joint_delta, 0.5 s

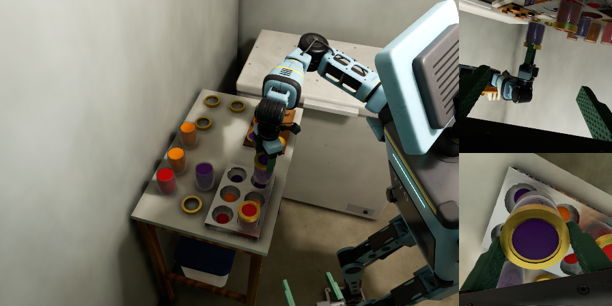R joints 131 53 -105 113 98 -85 45, 460 -254 173, 1 0 -100, -24 97 -1, 69. L joints 114 68 -110 111 -4 43 75, 443 166 196, 4 -98 -20, 100 4 0, 100. Torso joints 430. Base. Camera 686 484 1054, -10 -66 -74, -99 14 1

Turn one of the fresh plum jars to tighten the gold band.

R480535492502475509437489 L501541501471485574501500
